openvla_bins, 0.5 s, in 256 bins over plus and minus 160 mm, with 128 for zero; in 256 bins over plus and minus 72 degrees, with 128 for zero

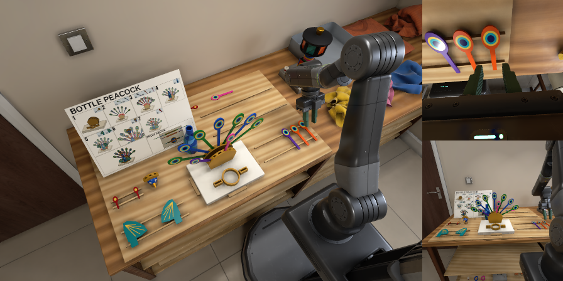R 424 -81 1087, 20 83 53, 89 -38 26, 32. Base. Camera 944, 2 -53 -85

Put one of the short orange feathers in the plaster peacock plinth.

130 128 129 126 129 126 74 128 128 128
